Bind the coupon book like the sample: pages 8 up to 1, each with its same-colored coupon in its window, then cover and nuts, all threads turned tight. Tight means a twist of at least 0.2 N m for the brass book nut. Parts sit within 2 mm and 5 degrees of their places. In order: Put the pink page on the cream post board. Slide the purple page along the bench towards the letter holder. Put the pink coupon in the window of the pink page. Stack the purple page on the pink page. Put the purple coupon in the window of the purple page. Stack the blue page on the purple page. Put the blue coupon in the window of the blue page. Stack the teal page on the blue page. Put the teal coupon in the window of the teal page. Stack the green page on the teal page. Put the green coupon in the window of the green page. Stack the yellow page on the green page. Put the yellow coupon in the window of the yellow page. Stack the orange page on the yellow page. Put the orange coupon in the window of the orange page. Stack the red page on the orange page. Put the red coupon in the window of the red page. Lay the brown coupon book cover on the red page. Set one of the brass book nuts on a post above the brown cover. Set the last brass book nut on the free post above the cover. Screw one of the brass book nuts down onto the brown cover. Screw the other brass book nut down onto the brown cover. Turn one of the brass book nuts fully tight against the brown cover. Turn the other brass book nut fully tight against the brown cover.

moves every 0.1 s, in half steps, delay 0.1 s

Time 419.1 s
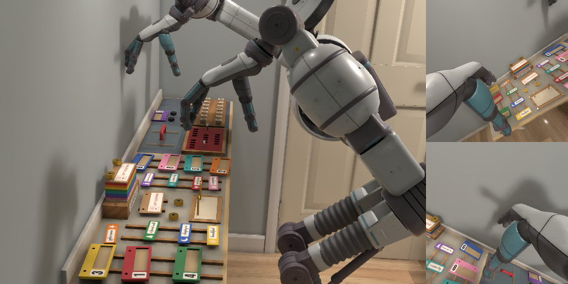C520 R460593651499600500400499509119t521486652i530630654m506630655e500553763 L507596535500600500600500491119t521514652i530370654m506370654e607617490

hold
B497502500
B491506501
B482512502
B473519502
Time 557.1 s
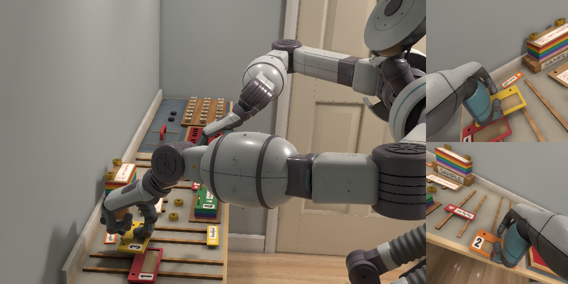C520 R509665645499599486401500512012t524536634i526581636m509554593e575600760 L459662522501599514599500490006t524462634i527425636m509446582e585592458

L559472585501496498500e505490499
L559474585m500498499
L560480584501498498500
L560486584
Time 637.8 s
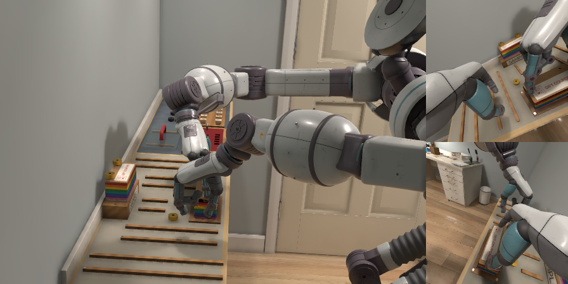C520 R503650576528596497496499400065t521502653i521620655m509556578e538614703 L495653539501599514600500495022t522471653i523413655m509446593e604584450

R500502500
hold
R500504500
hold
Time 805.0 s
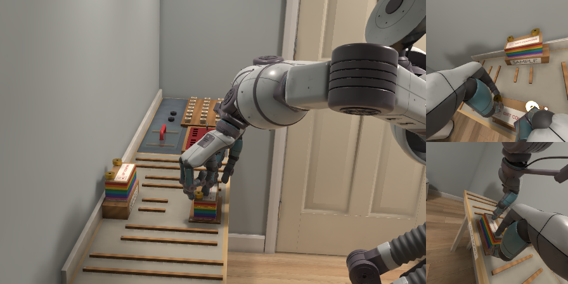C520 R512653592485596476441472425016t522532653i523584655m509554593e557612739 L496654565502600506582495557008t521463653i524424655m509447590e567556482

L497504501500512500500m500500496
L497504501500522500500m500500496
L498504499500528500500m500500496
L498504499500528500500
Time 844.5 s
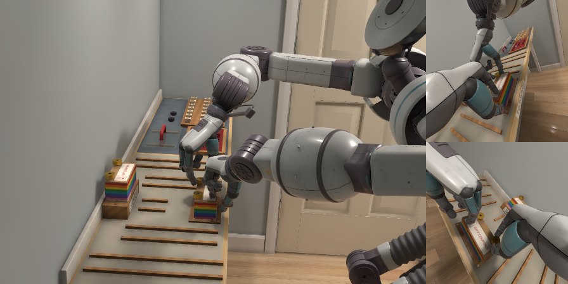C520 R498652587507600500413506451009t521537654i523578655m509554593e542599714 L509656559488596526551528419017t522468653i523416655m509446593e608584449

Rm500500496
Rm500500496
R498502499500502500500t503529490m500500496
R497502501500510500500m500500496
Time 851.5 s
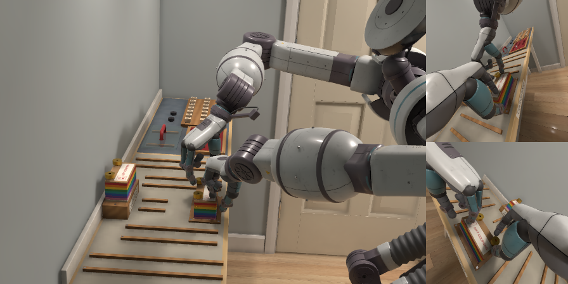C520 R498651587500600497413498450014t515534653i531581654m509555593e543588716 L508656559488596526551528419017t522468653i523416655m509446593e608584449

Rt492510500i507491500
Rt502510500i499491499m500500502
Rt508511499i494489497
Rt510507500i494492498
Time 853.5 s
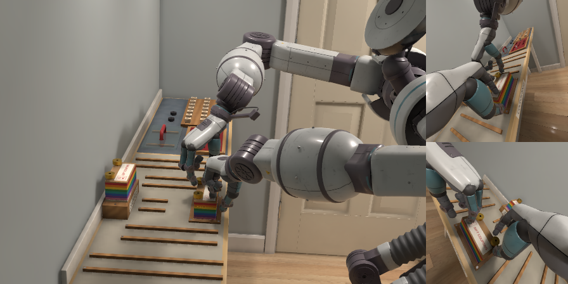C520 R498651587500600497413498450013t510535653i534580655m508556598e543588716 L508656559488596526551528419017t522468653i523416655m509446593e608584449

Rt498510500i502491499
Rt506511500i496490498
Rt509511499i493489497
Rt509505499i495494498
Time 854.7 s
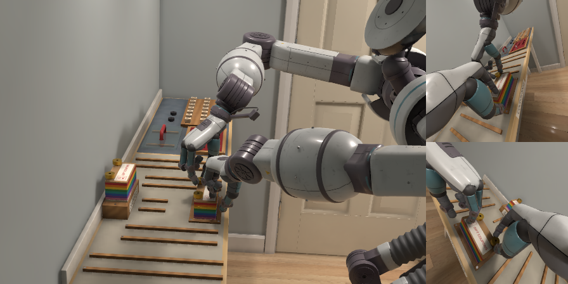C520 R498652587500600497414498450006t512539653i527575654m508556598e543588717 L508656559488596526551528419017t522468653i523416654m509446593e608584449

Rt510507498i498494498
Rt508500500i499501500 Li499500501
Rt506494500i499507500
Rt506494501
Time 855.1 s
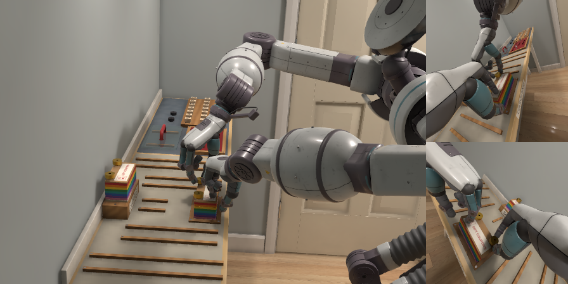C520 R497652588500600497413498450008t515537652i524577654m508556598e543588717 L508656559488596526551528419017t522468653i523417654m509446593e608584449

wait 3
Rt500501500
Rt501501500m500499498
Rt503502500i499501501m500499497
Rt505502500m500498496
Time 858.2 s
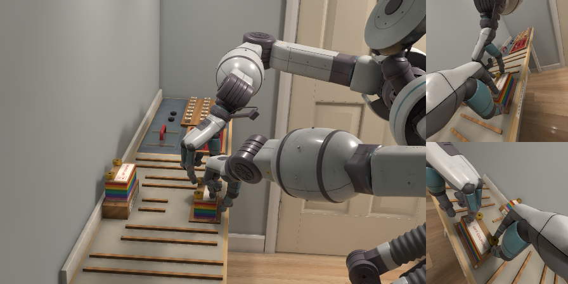C520 R497652588500600497414499450010t518533653i524575655m509554588e543588717 L508656559487596526551529419017t522468653i523416655m509446593e608584449

Rt504511498m500500496
R500502500m500500496
Rm500500496
Rm500500496
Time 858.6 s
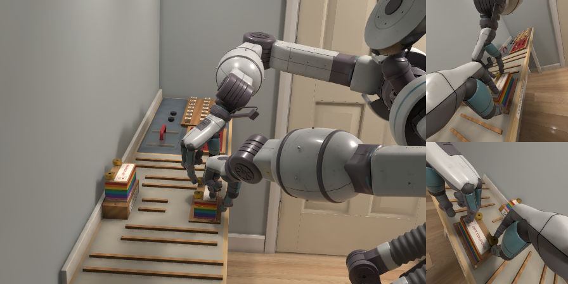C520 R497651588500600497414499450009t518534653i524574655m509554584e543588717 L508656559487596526551529419017t522468653i523416655m509446593e608584449

Rm500501497 Li499501499
R500500500
Rm500502499
Rt504511498i501489497
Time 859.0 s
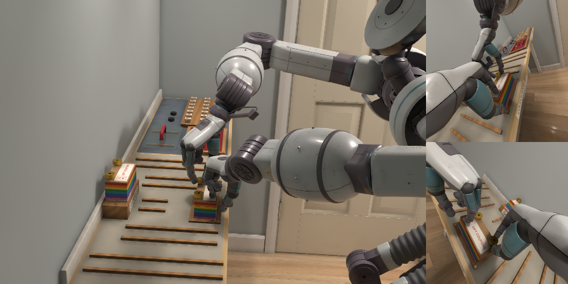C520 R497651588500600497414499450008t518535653i524573655m509555579e543588717 L508656559488596526551529419017t522468653i523416654m509446593e608584449

R501502498m500501499 Li499500500
R500504500
R500506500
hold
Li499501500
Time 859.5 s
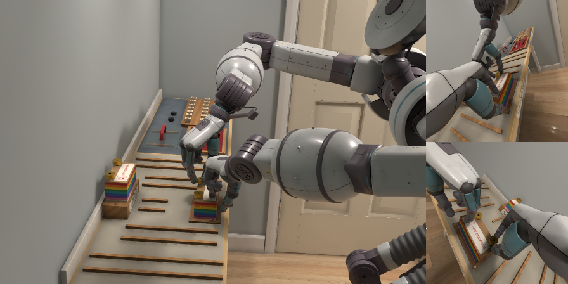C520 R497652588500600497414499450007t518536653i524573655m509556578e543589717 L508656559487596526551529419017t522468653i523416654m509446593e608584449

R501502498
R500504500
Li499501500
hold
hold
R500504500
hold
R500504500
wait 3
R500504500501506498500
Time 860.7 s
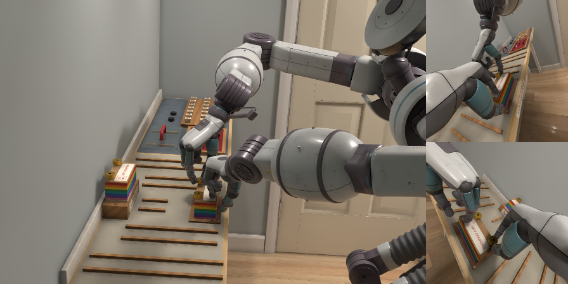C520 R496652588500600497414499450007t518537653i524572655m509556578e543589717 L508656559487596526551529419017t522468653i523416655m509446593e608584449

R500504500501518498500
R500504500500528500500
R501504498500532500500
R501504498500532500500t506511498i502490497
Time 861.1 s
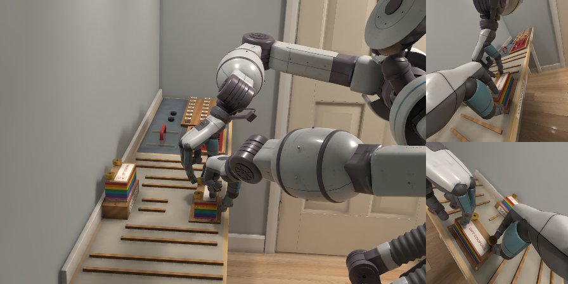C520 R496652589500600497407499463006t516537653i524571654m509556578e543589715 L508656559487596526551529419017t522468653i523416655m509446593e608584449

R500504500501532498500
R501506498501532498500 Li499500500
R501504498500532500500
R501504498500532500500t510510498
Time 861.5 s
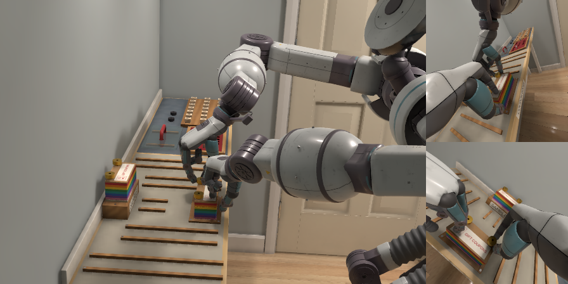C520 R496652590501600497401501488002t514539652i525568654m509556578e540589710 L508656559487596526551528419017t522468653i523417655m509446593e608584449

R501504498500530500500t508510498i501492498
R500504496500530500500
R501504498500532500500
R499500497500500500500t509509498i501494498
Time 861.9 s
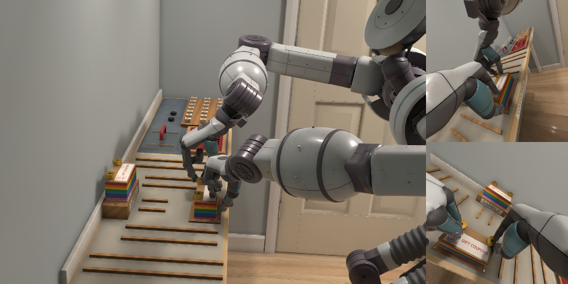C520 R496652591501600497400501507000t513541652i525565653m509556578e539589706 L508656559487596526551528419017t522468653i523416655m509446593e608584449

Rt509509499
Ri501494498
R500502496
Rt507506499
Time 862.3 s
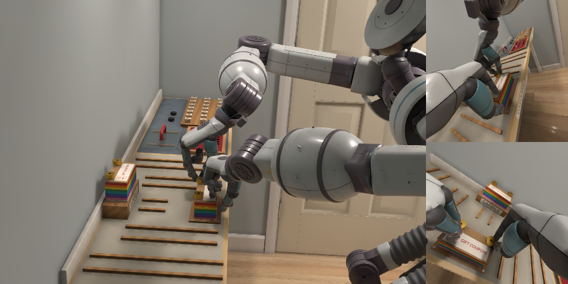C520 R496652591501600498400501504000t515545651i526563653m509556578e539590706 L508656559487596526551528419017t522468653i523416655m509446593e608584449

R501500498500500500500t507506499i501494499
Rt507504499i500497499m500500502
R499500497t506498501i499506501m500499507
Rt505492501i498515501m500498510
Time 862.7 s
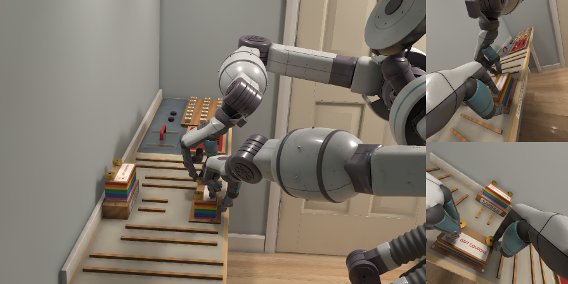C520 R496652591501600498400501504000t516545651i526562653m509556579e539590707 L508656559487596526551528419017t522468653i523416655m509446593e608584449

Rt505491502i498517502m500500508
Rt506490502m500500508
Rt507491502m500500503
Rt508492502m500500503
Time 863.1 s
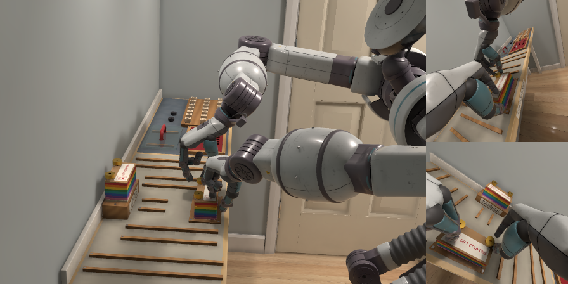C520 R496652591501600498400501504007t516539652i524579655m509555590e539590707 L508656559488596526551529419017t522468653i523416655m509446593e608584449

Rt509493502m500500502
Rt510494502
hold
Rt511494502
Rt512494502
Rt512494501
Rt513495501
hold
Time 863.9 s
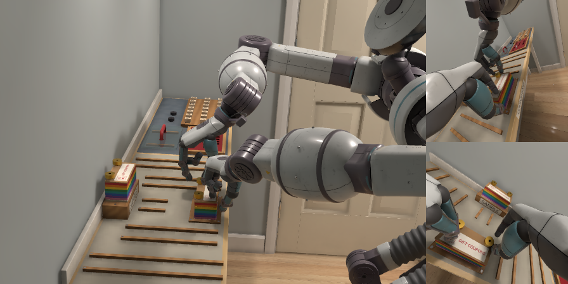C520 R495652592501600498400501504011t519535653i523580655m509554593e539590707 L508656559487596526551528419017t522468653i523416655m509446593e608584449

R502500492t513495501
Rt514495501
Li500500499
Rt515496501
hold
R504500489498496499500
R506502485498476499500t515497501
R507502481497456501500
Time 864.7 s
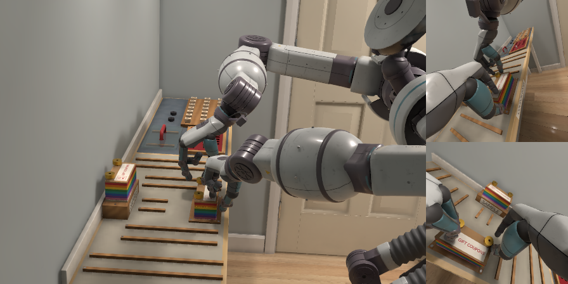C520 R496652592501600499400501500011t519536653i523580655m509554593e539589707 L508656559488596526551528419017t522468653i523416654m509446593e608584449

R500500500500504500500t516496501 Li499500501
Rt516496501
hold
hold
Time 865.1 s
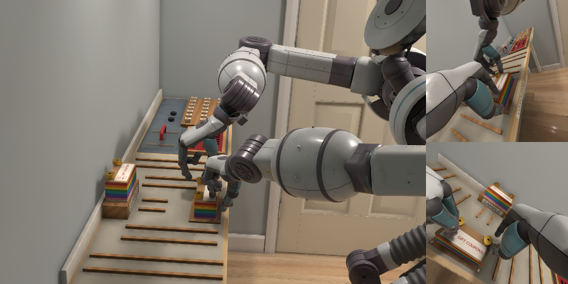C520 R495652593501600500400501497012t523535653i523580655m509554593e540591709 L508656559487596526551528419018t522468653i523416655m509446593e608584449

Rt512498501
Rt511498501e498494492
R503500490498514499500
R503500490498530499500t510499500
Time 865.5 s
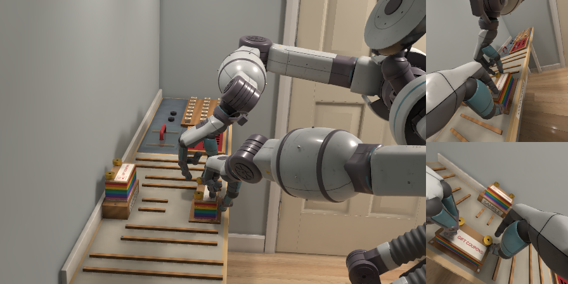C520 R495652593501600500400501500011t523535654i523580655m509554593e539590708 L508655559487596526551528419017t522468653i523416655m509446593e608584449

R502502489498538499500e486500460
R502502489500540500500e486496453
R502502489500542500500t513499500e486498453
R500504488498540499500e487504455
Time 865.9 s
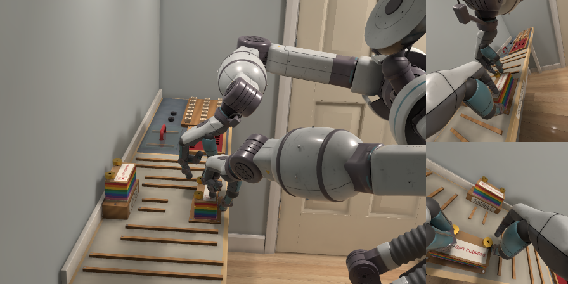C520 R496651593502600499404502528011t518535653i523580655m509554593e537589701 L508655559487596526551528419017t522468653i523416655m509446593e608583449

R500506488498528499500t516499500
R498504487500514500500t519498501
Rt520498501
Rt521499501
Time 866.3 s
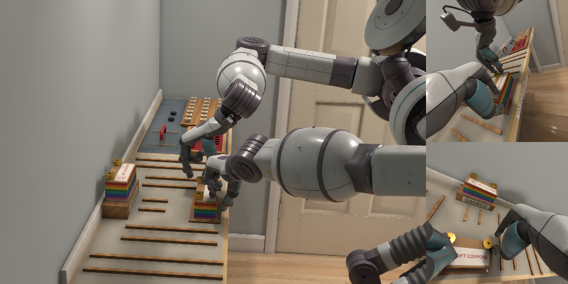C520 R496651593502600499408503538010t516536652i523580655m509554593e536590698 L508655559487596526551529419017t522468653i523416655m509446593e608584449

Rt517499501i500498500 Li500501499
R500504493t508503501i500494500
R500504496t506504501
R499504497500502500500t505505501i501494500
R499504497500500500500t506505501i501494500
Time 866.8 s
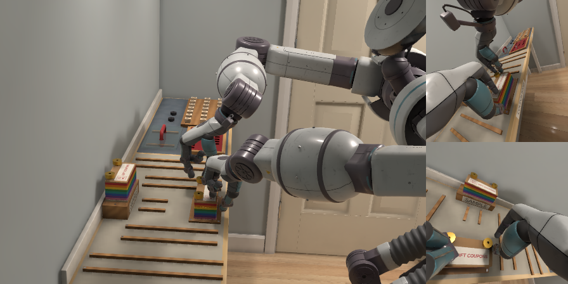C520 R496651593502600499408503538006t516538653i524575655m509554593e536590698 L508655559487596526551529419018t522468653i523416654m509446593e608584449

Rt506506500i501494500
R500502500500500500500t506507500i501494500
Rt505507500i500494500 Li500501500
R498502499t504506500
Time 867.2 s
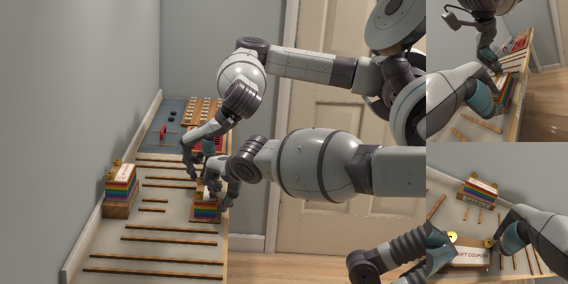C520 R496652593503600499407503538000t517544653i525569656m509554593e536590698 L508656559487596526551528419017t522468653i523416654m509446593e608584449

R498504499t503506500
R500506500t503504499i501496499m500500499
Rt503505499i501496499m500500498
R500502500t503504499i501497499 Li500501501
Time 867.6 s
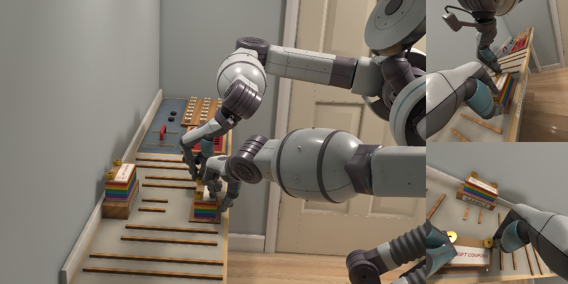C520 R496652593503600499407503538000t519549653i525565655m509554593e536590698 L508656559487596526551528419017t522468653i523416654m509446593e608584449

Rt503506498i501495498m500500498
Rt503505499i500496499m500500498
Rt502502500i499501500m500500499
Rt502503499i499501500m500500501 Li500499500
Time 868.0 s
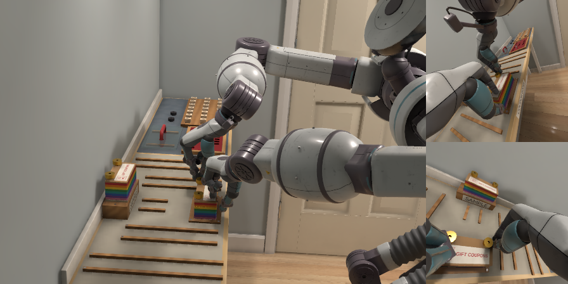C520 R496652594503600499407503538000t519548653i525563655m509554590e536590698 L508655559487596526551529419017t522468653i523417655m509446593e608584449

Rt503503500i500501501 Li499499500
Rm500500502
Rt503506499i501498499 Li499499500
Rt503511497i501490497m500500497
hold
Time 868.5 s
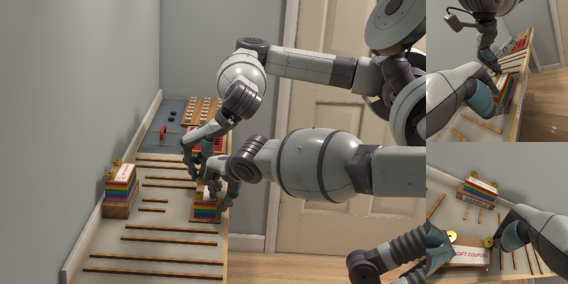C520 R496652594503600499407503538000t519550654i525566655m509554592e536590698 L508655559487596526551529419017t522468653i523417655m509446593e608584449

Rm500500496
Rt502502499i500498499m500500496 Li500499499
Rt502501500i500501500m500500499
Rt503500500m500500501
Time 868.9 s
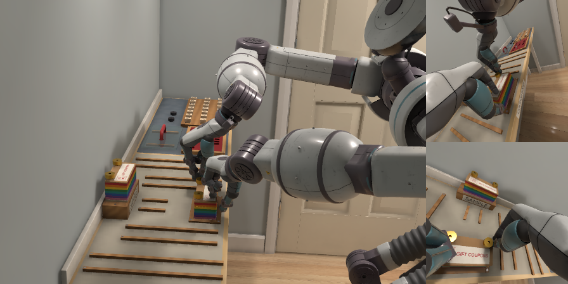C520 R496652593503600499407503538000t519550654i525564655m509555587e536590698 L508656559487596526551529419017t522468653i523417655m509446593e608584449

Rt503495500i499510502m500500504 Li499499500
Rt503486500i498517501m500500505
Rt503484499i498517500m499500505
Rt503482500i498515499
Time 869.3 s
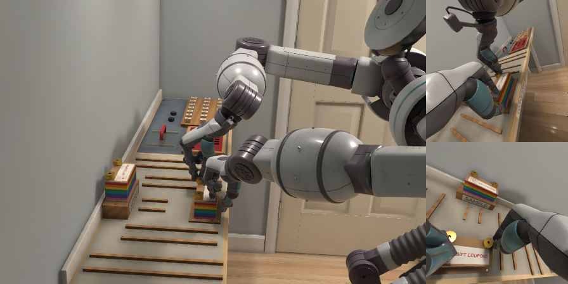C520 R496652594503600499408503538000t519546653i525569656m509554590e536590698 L508656559488596526551528419017t522468653i523416654m509446593e608584449

Rt504483500i499510499
Rt505485501 Li499499501
Rt506487501
Rt507488502
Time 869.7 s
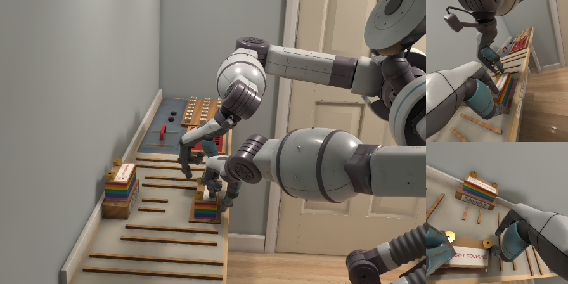C520 R496652594502600499407502538016t517533651i523585655m508554593e537590699 L508656559488596526551528419018t522468653i523415655m509446593e608584449

Rt508489502
Rt509489503 Li500501500
Rt510490503
Rt511490503
Rt511490502
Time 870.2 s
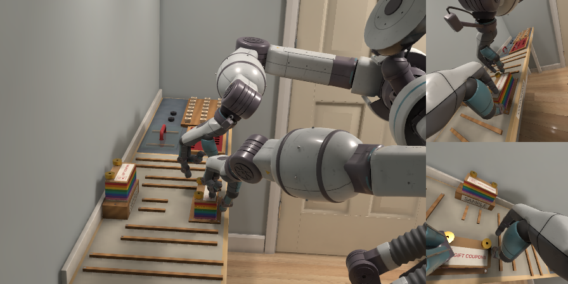C520 R496652595503600500407503538019t518530653i523585655m508554593e537590699 L508656559487596526551528419018t522468653i522415655m509446593e608584449

Rt512490502 Li500502499
Rt512490502
Rt513490502
hold
Rt514490502
Rt514490501
hold
Rt515490501
hold
Rt516490502
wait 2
Rt516490501
R503502490
R502496492t517492501i500499500
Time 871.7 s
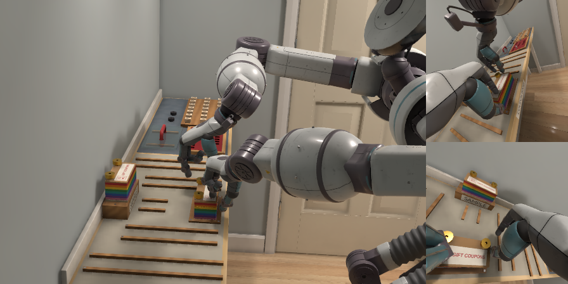C520 R496652595503600500407503537019t520530653i523585655m508554593e537590699 L508656559487596526551528419017t522468653i523416655m509446593e608584449

R502482492497500501500
R503472490497496501500
R503474488498482499500
R503482483497466498500t511494501e508490526 Li499498501
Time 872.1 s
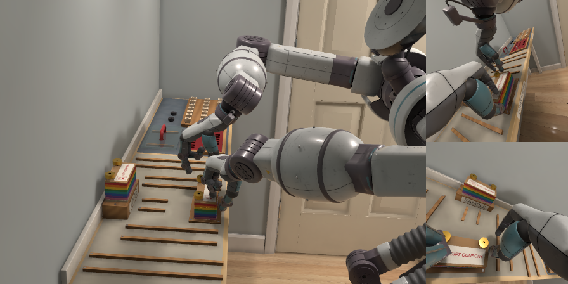C520 R496648595502600500406502535019t525530654i523585655m508554593e537588700 L508655558487596526551529419016t522468653i523418654m509446593e608584448

R502488480496456500500e510496534
R503494483496452500500t493503500e511506537
R504498486495450497500t488507499e513508538 Li500499500
R504500486495448497500t487507499
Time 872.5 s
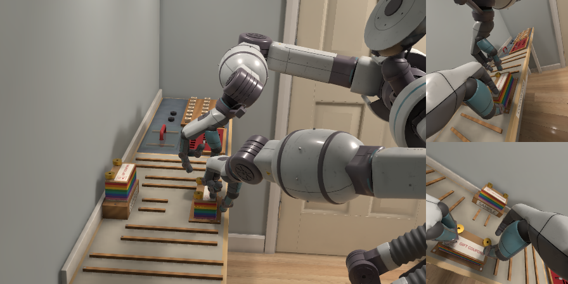C520 R497646591503600499400503505025t535524655i523585655m508554593e539587706 L509656558487596526551529419017t522468653i523417655m509446593e608585448

R502500485497448498500
R504502486497452498500
R502502485497458498500
R503506488497466498500e505510515
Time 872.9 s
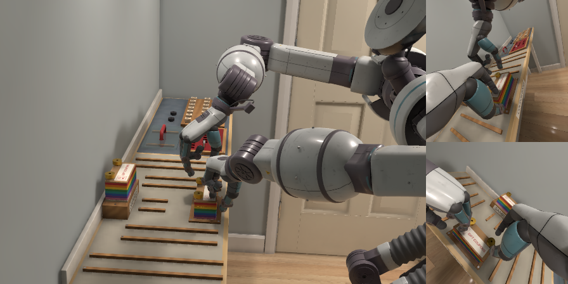C520 R498646588506600500407505465018t522531654i523585655m508554593e541591713 L508656559487596526551529419017t522468653i523416655m509446593e608584449

R503516490497480498500
R501526494498490499500
R499530497
R498524499
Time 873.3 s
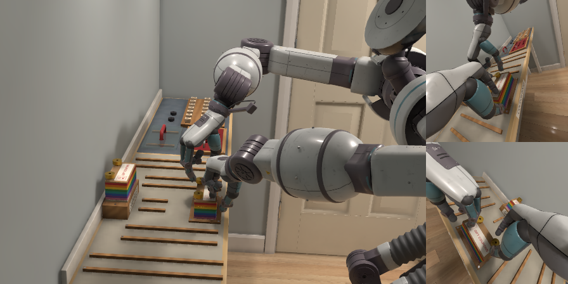C520 R499649586507600500412506452018t522531654i523585655m508554593e541593713 L508656559487596526551529419017t522468653i523416655m509446593e608584449

R500512500
hold
hold
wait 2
R499502506 L498504499
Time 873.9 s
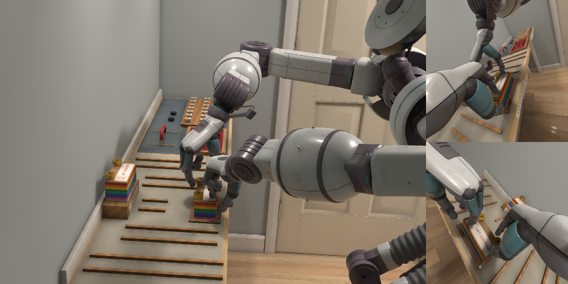C520 R498652586507600499412506452018t522531654i523585655m508554593e541595713 L508656559487596526551529419017t522468653i523416655m509446593e608584449

R497502510499498502500t500502500i500497500 L498506499i499501500
Rt499505500i500494500
Ri500494500
Rt499505500i500494500
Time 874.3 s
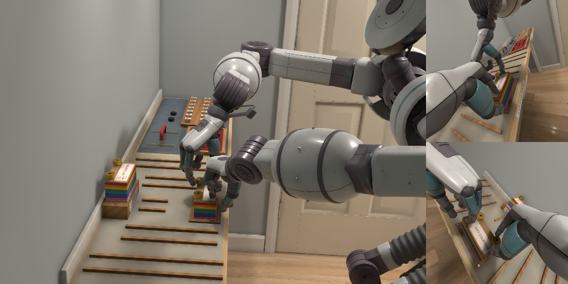C520 R498652587506600499413505451013t522534654i523580655m508554593e542595715 L508656559487596526551529419017t522468653i523416655m509446593e608584449

Rt499506500i500498500
Rt500507499
R499504502t500504499
Rt501512497i502486497m500500498
Rt502521493i504476492m501499496 Li500502500
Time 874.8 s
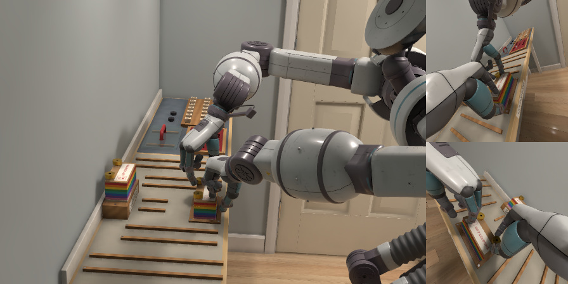C520 R498652587506600499413505451010t522536654i523580656m508554593e542595715 L508656559487596526551529419018t522468653i523416655m509446593e608584449

Rt503529490i506469488
Rm500500496
Rt503529490m500500496
R500502500500504500500m500500496
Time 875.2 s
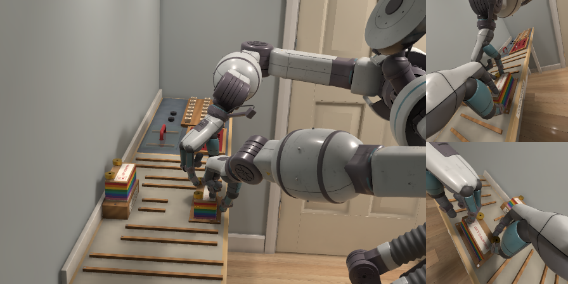C520 R498652587506600499413505452006t523538653i530576655m509554588e542595715 L508656559487596526551529419017t522468653i523416655m509446593e608584449

R501502498500512500500i498472488m500500496
R501502498500520500500e495490488
R498502499500526500500t504528490m500500496 Li500501499
R496502502500528500500
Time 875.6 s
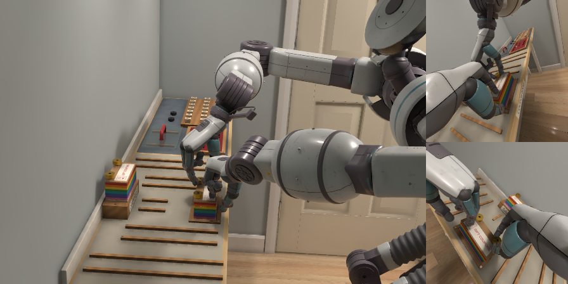C520 R498652586506600498407505464006t518538653i524576655m509554583e541594712 L509656558487596526551529419018t522468653i522415655m509446593e608584448

R497502505500528500500t509529490i505473490m500500496 Li500503499
R498502508500526500500 Li500504499
R500500500500496500500 L499500502500500500500
Ri501473489m500502499
